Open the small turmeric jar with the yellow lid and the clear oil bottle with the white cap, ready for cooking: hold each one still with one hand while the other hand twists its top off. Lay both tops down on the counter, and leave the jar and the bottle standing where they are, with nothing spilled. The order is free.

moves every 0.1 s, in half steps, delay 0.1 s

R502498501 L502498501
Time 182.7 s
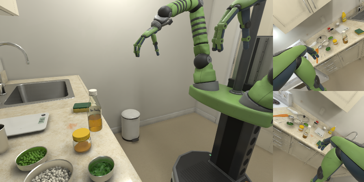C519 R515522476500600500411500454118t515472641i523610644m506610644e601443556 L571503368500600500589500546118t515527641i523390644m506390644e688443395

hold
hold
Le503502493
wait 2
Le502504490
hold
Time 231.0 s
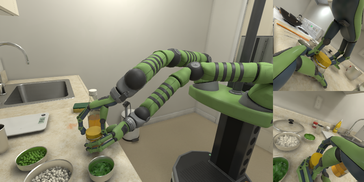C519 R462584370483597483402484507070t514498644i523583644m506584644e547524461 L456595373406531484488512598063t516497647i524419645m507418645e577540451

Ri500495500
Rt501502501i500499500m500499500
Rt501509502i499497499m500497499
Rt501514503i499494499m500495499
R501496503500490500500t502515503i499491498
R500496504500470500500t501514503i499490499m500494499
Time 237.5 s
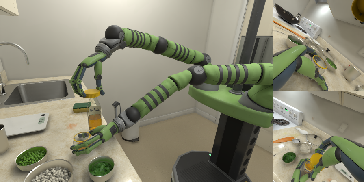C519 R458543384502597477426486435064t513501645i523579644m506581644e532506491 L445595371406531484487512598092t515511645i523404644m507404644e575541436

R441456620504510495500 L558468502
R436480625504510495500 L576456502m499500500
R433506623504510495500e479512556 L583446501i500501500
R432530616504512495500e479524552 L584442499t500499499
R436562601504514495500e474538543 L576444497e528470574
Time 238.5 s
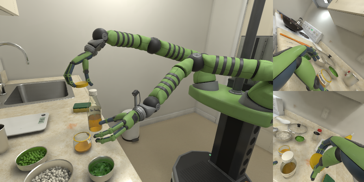C519 R435558421506598482414496449064t513501645i523579644m506581644e524514507 L467581372406531484487512598102t515517643i523401644m506400644e582529462

R492632490504512495500
R495624487504512495500
R496610489503510497500
R499598493503508499500
R500582496e499552482
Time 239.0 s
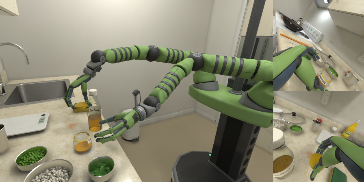C519 R432584419508598484410500456064t514501645i523579644m506581644e524526502 L467581372406531484487512598102t515517643i523401644m506400644e582529462

R503568497e498546490
R503552497
R504538500
R504522500
hold
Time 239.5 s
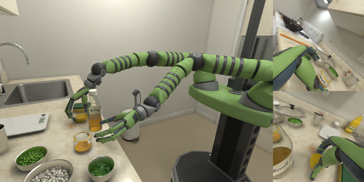C519 R432596418508598484410500457064t514501645i523579644m506581644e523532501 L467581372406531484487512598102t515517643i523401644m506400644e582529462

hold
Rt500508502i499494500m500497500 L503494503501508503500e498478486
Rt500503501i500498500m500499500 L501490512504518506500
Rt500499500i500501500m500501500 L502484521507530510500
Rt500499499m500502500 L498480532508540512500
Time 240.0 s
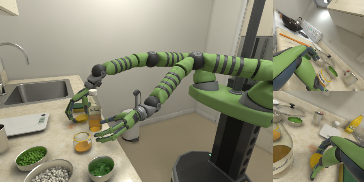C519 R432597419507598484410500457065t514500645i523579644m506580644e523532501 L467580373405529489492511599102t515517643i523401644m506400644e581523459

Rt500498499i500502499m500503500 L498478543509550513500
R504498500t500498500i500503500 L497476549510556516500
R504480500t500495499i500508500m500507500 L496474551512558517500
R507456499502498501500t501494499m500508501 L495474548512556517500
R515420491507494510500t501497499 L498476543511552514500
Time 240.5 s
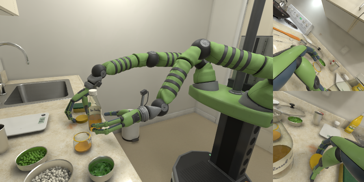C519 R432596419507598484410500457075t514496644i524586644m506586643e523531502 L465576384405520522524506597102t515517643i523401644m506400644e580508442

R528392482513488519500m500501500 L499478537509546513500
R545374468521478531500e511404518 L498482532508540510500
R560362459527472541500 L497484525507534510500
R571362451531466547500m500499500 L499488517504524506500
R575366451534464551500
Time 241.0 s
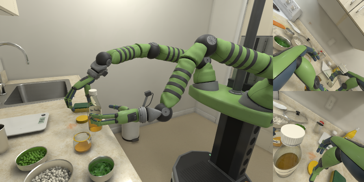C519 R438574414491599496416490446080t515494644i524588644m506589644e526511505 L465572392414510550550503586102t515517643i523401644m506400644e579506431

R574380453535466549500
R568392456533468548500e540414490
R561404462529470542500
R553416465525474538500
R546428472521478531500
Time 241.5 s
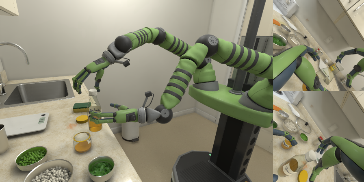C519 R449551406458590511436479426079t515494644i524588644m506588644e534492504 L465571393416509553554503584102t515517643i523401644m506400644e579507430

R539440476519482526500
R529456485513486519500
hold
R508490497
hold
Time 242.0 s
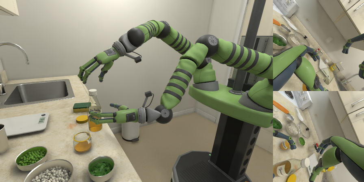C519 R454541403443581514448478417079t515494644i524588644m506588644e537486504 L465571393416509553554503584102t515517643i523401644m506400644e579507430

hold
R505506498508494510500t500504501i500496500m500496500 L483502514e494520508
R507514499516486523500t500505501i500495500m500495500 L463508529
R507522499523480532500t500505501i500495500m500495500 L444512545501500503500
R506526501523478537500t500505501i500495500m500495500 L437514551
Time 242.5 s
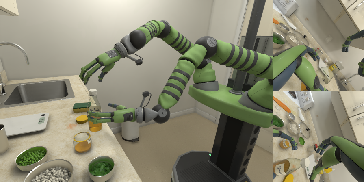C519 R454542403437576516453479414072t515497644i524584644m506584644e537486503 L461572396416509553554504584102t515517643i523401644m506400644e578508431

R506528501525478538500t500503501i499498500m500499500e495506502 L439514551e489552510
R508532502525478538500t500507501i499495499m500497499 L444514549e489552515
R508540502524478535500t500501500i500498500m500499500 L453512545500500500500
R505548502521480531500t500506501i500495499m500497499 L465510537
R504552502514486522500t500498499i500501500m500500501 L478504523
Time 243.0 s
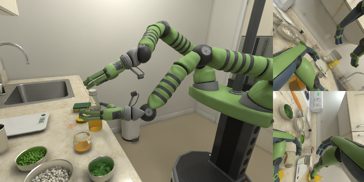C519 R454549403417553515474485405060t515504646i523578644m506580643e537487504 L448576406416508554554504584102t515517643i523401644m506400644e576518434

R504546500
R504532500 L498498504
hold
Rt500498500
hold
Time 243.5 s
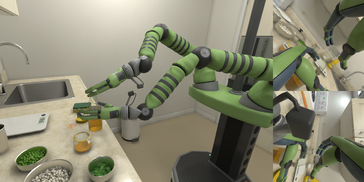C519 R454555403414548514477487403062t515503645i523580643m506580644e535491504 L447576407416508553554504584102t515517643i523401644m506400644e576520434

hold
hold
Lt500497502i500504500m500505500
hold
Li500504500m500505500
Li500504500m500505500
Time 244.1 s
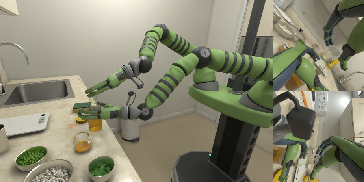C519 R454555403414548514477487403063t515502645i523580643m506580644e535491504 L447576407416508553554504584095t515515645i523405644m506405644e576520434

Lt500496499i500504500m500505500
Lt500495498i500504500m500505500
Li500504500m500505500
Li500505500m500505500
Lt500495499i500505500m500505500
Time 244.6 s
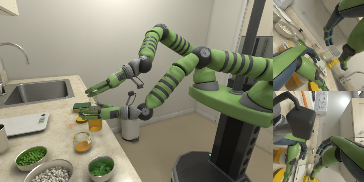C519 R454555403414548514477487403063t515502645i523580643m506580644e535491504 L447576407416508553554504584086t515512644i523410644m506412644e576520434

Lt500501500i500505500m500505500
Li500505500m501505500
Li500505500m501505500
Li500505500m500505500
Li500505500m500505500
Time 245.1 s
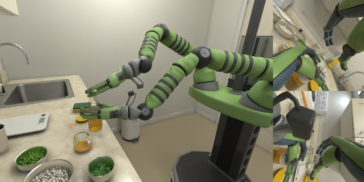C519 R454555403414548514477487403063t515502645i523580643m506580644e535491504 L447576407416508553554504584077t515512643i523419644m506421644e576520434

Li500505500m500505500
Li500505500m500505500
Li500506500m500505500
Li500506500m500505500
Li500506500m500505500
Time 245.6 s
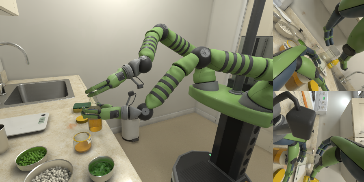C519 R454555403414548514477487403063t515502645i523580643m506580644e535491504 L447576407416508553554504584069t515512643i523428644m506429644e576520434

Li500506500m500505500
Li500506500m500505500
Li500506500m500505500
Li500506500m500505500
Li500501500m500505500
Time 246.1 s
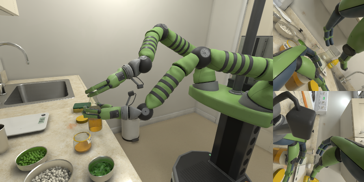C519 R454555403414548514477487403063t515502645i523580643m506580644e535491504 L447576407416508553554504584061t515512643i523436644m506437644e576520434

Lm500505500
Lm500505500
Lm500505500
Lm500505500
Lm500505500
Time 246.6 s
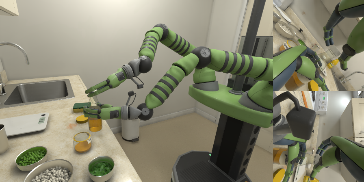C519 R454555403414548514477487403063t515502645i523580643m506580644e535491504 L447576407416508553554504584058t515512643i523435644m506444644e576520434

Lm500505500
Lt500493502i499506498m500502499
Lt500476506i498517494m500507496
Lt501458506i497525490m499512493
Lt501456504i497525489m499514492
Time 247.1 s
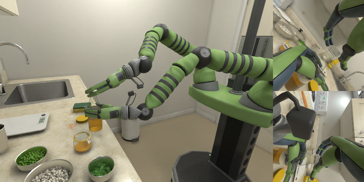C519 R454555403414548514477487403063t515502645i523580643m506580644e535491504 L447576408416508553554504584042t515501647i523440642m506448643e576520434

L503500499m499514493
L503508499t501466501i496524490
L503510499
Li497523491
Li498522492
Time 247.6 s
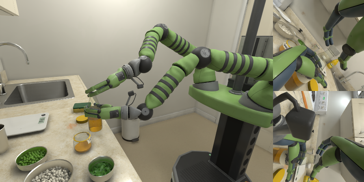C519 R454555403414548514477487403063t515502645i523580643m506580644e535491504 L447576408416508553554504584037t515496648i522441641m505448642e576520434

hold
Lt500468501i497523492
hold
Rt500502500i500498500m500497499
R496496498t500504500i500496500m500494499
